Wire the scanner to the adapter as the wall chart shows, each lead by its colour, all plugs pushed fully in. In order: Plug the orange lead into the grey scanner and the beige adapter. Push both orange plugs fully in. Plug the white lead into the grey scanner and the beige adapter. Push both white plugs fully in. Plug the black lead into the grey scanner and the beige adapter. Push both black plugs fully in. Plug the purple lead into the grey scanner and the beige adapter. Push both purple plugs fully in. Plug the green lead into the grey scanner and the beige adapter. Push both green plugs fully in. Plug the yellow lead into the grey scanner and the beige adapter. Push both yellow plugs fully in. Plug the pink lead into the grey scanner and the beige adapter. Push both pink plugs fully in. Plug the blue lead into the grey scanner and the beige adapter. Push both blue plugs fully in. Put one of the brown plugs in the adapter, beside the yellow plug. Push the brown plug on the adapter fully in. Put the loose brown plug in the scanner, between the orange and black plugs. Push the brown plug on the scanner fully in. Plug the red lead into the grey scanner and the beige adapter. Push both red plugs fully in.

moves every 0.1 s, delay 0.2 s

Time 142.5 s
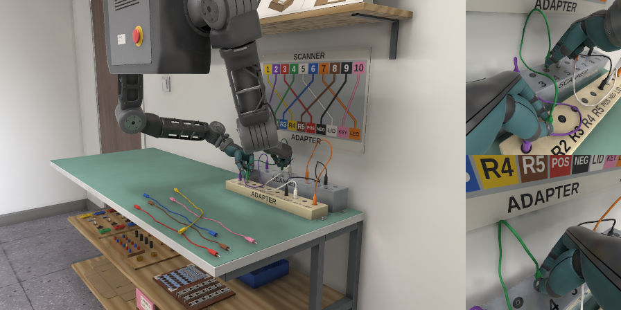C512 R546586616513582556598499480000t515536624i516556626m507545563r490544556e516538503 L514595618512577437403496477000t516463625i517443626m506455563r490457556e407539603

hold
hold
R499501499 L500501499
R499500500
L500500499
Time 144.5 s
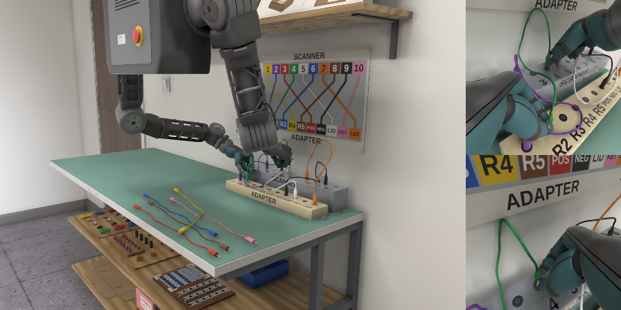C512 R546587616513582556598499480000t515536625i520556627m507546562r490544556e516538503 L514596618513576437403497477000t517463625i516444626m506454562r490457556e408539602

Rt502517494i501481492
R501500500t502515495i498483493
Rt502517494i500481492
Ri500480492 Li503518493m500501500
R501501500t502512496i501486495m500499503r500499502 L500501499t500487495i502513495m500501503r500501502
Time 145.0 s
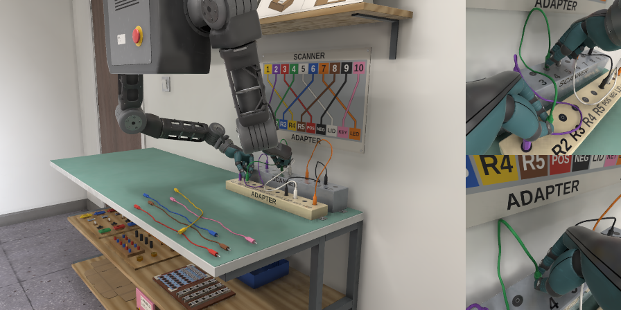C512 R546587616513582556598499480000t514536624i519557627m507546562r490544556e516538503 L514596618513577437403497477000t516463625i516444626m506454562r490457556e408539602

Rt502502499i501497498r500497506 Lt499498498i500502498r500501505
Rt501496500i500505499m499497508r500498506 L501500500t499505500i500495500m500501509r500502509
Rt500495500i499506499m499499509r500498507 L501500500t498506500i499494500m500501506r500502508
Rt500496500i499506499m499500509r500499505 Li499494500m500500503r500500502
R502499500i499503500m500502506 L501499500t499504500i500498500m500500502r500500503
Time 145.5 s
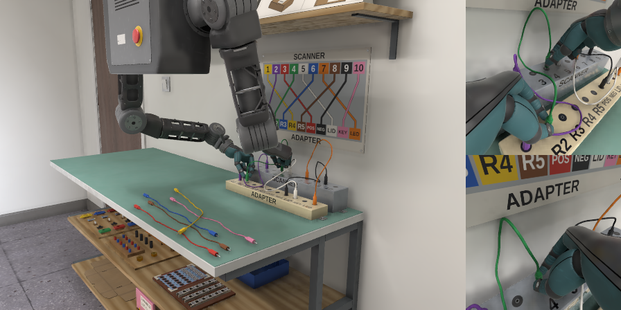C512 R546587616513582556598499480002t515533624i516559626m506543568r490541562e516538503 L513596618512577437403496477003t516466624i516440625m507456569r490460562e408539602

R502493501500500501500m500501505 L501493499500500498500
R502487501500500502500m500502504 L501487497501501497500m500500502r500500504
R502489502t500501500i500499500 L501491498t500499500m500500502r500500501
R501496501 L501496499500500499500
L500499500r500500499
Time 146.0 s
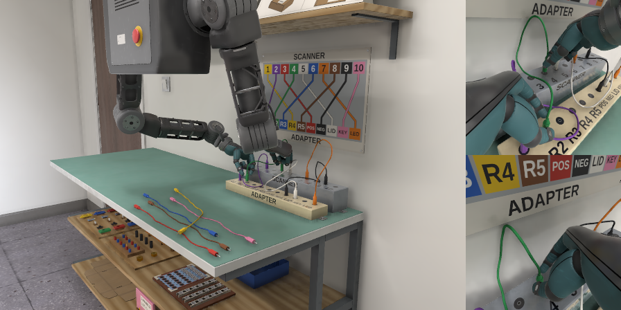C512 R546583616511582556598500479008t515531624i515563625m506544577r490540566e516538503 L514593617514577438403499477009t515471624i516437626m507456573r490460567e406539602

hold
Rm500500499
Rt500505500i501495500m500500497 Lt500495500i500505500
R499500500m500499497 L500501500
R499499500t500505500i500495500 Lt500495500i500506500
Rt500505500i500495500 Lt500495500i501506500
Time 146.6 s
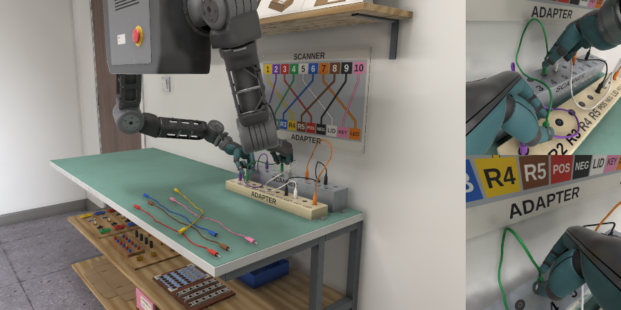C512 R546583616511582556598500480003t515534625i516560626m506544575r490540566e516538503 L514593617515577437403500477004t515467624i516440626m507456574r490460566e406539602

Rt500505500i500495500 Lt500495500i501506500
Rt500501500 Lt500499500i500502500
Rt500508497i501491497m500500499 L500501500t500492497i501509497r500500499
Rt501515495i503485495m500500497r500500497 Lt501488496i502513495m500500497r500500497
R500501500t502521492i504481492 Lt501487496i502514495
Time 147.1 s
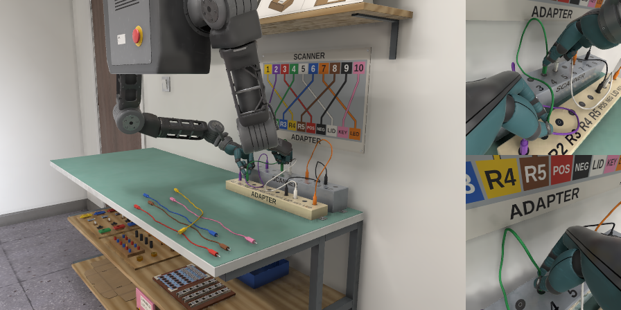C512 R546583616511582556598500480000t515537625i516555626m506543574r490540566e516538503 L514593617515577437403500477000t515463625i516445626m507456574r490460566e406539602

R499502500t502520493m500500497r500500497 L499502499t501486496m500500497r500500497
R499504499m500500497r500500497 L499504499i502514495m500500497r500500497
R499506498m500500497 L498505499t501488496i502512496m500500497
R499507497m500500497r500500497 L498506498t501486495i503514495m500500497r500500497
Lt501484494i503516494m500500497
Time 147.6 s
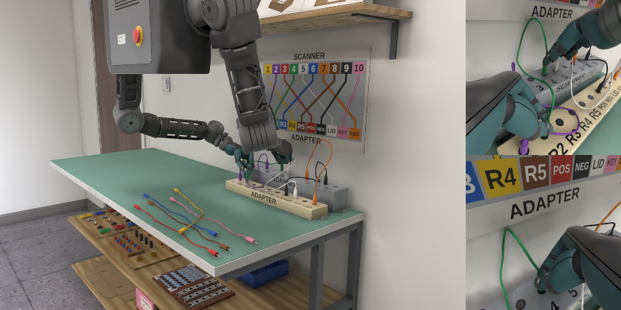C512 R546583617511582556598500480000t515539625i516554626m506544570r490540561e516538503 L514593618515577437403500477000t516462625i516446626m507456569r490460562e406539602

Rm500500497r500501497 Lt501483494i503518493m500500497r500499497
L497505498t500481493i502519492m500500497
Rm500500497r500501498 Lr500499498
Lm500499498r500499498
hold
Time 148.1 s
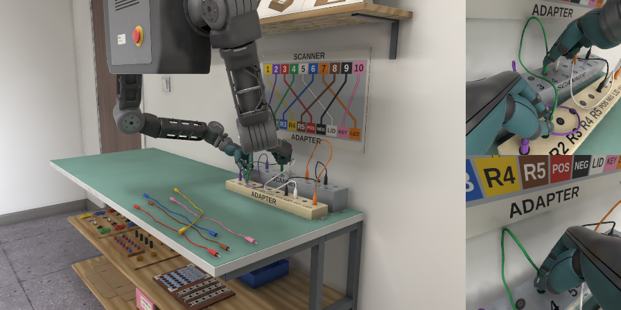C512 R546583616512582557598500480000t516539625i516554626m506544566r490541557e516538503 L514594618515577437403500477000t518462625i522446626m507456565r490459558e406539601

Rm500501499r500502499
Lr500499499
hold
R499507497 L497506497
R498509496 L495508496
R497511494 L493511496
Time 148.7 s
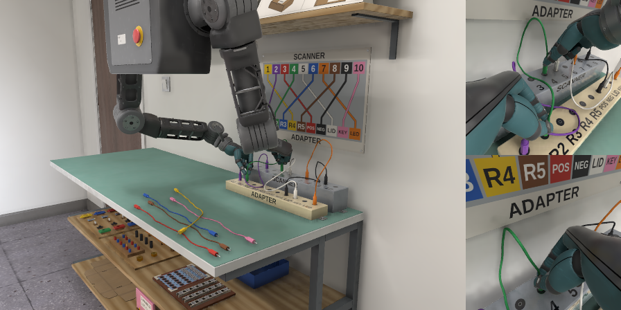C512 R546583616512582557598500480000t516539625i517554626m506545563r490543556e516538503 L514593618515576437403500477000t516462625i516446626m507455563r490457555e406539601

R496513493 L492514496
R497514493 L492514495
L493511495
hold
Lt500483494i502518493
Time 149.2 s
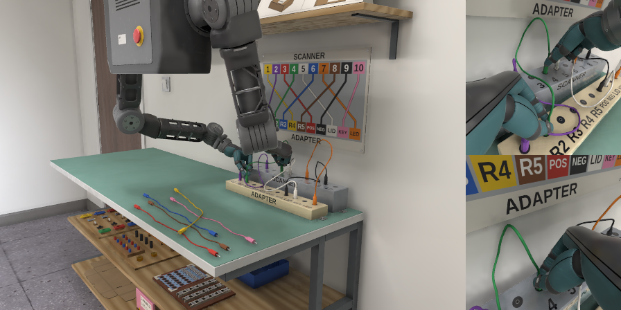C512 R546585615512581557598500480000t517539625i517554626m506545563r490543556e515539502 L513595618516576437403501477000t516462625i517446626m507455563r490457555e406539601

Lt500489496i502512495m500500501r500500501
R498507497t500517493i503484493r500500501 L494509496t500491497i502510497r500500502
R500502499t499507497i501494497m500499503r500498504e504498503 L499503498t499498498i500502498m500500502r500501505
R501499500t498495499i499506499m500499509r500499505e505497504 L502500499t498506499i498493499m500502508r500503507
Rt497489500i497511500m500501508r500498507 L502500499t498510500i498489499m500501507r500502508
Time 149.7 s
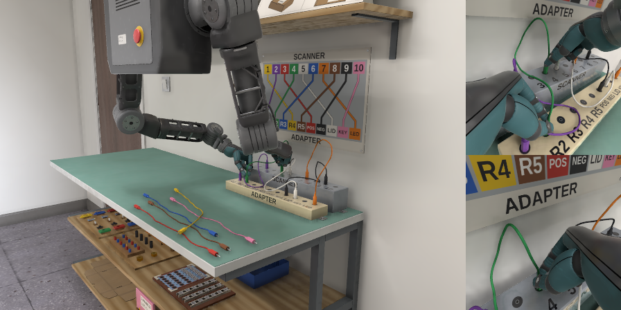C512 R546585615511581557598500480000t518539625i519554626m506545563r490543556e516539502 L513595618516576437403501477000t517462625i517445626m507455564r490457557e406539601

R500497500t497489500i497512500m500500507r500498507 L500498501t499510501i499488500m500500506
R498493498i498507500r500499505 L498495502t500506500i500493500m499500504
R494486497t500498500m500500503 L495490505t500502500i500498500m499500502
R487477494m500500501 L491485508m500500502
R478472492 L485480510m500500501
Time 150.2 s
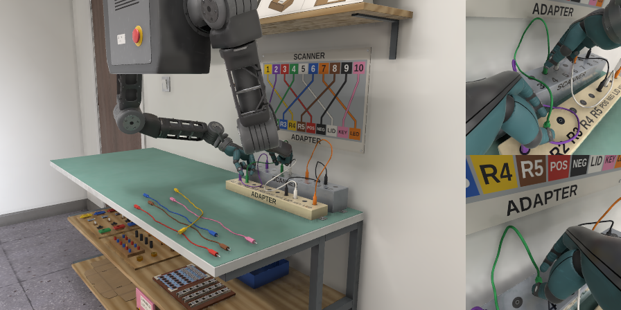C512 R546584615511582556598500480012t515527624i515566625m506544574r490540566e516538502 L513593618515577437403500477012t515472624i515434625m506456573r490460566e406539602

R472474487499501500500i500499500 L479477510t500499500
R468483479496501501500e490506488 L475478508503500501500
R467495470494501502500e489506482 L473483504507500502500
R469506463493502502500e487507477 L473490499511499504500
R468512459493503502500e485506475 L472497493515498506500
